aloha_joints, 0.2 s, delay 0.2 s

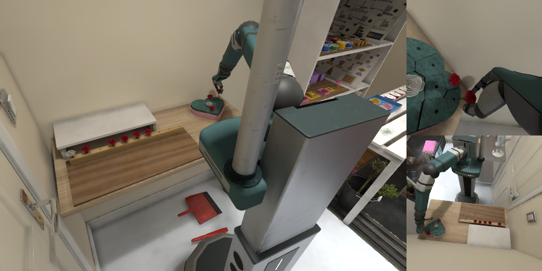R joints 18 72 62 6 -28, 763 -227 113, 2 -30 -95, 100 8 0, 17, tips 15 25 124, 15 69 125, 7 43 69. Torso joints 833. Base. Camera -331 417 734, 70 -36 -61, -41 -91 6
[0.309, 1.256, 1.082, 0.101, -0.492, 0.18, 0.015, 0.025, 0.124, 0.015, 0.069, 0.125, 0.007, 0.043, 0.069, 0.833, 0.000, 0.000, 0.000]

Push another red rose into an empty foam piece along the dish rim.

[0.307, 1.261, 1.085, 0.079, -0.503, 0.14, 0.015, 0.027, 0.124, 0.015, 0.067, 0.124, 0.007, 0.043, 0.069, 0.833, 0.000, 0.000, 0.000]
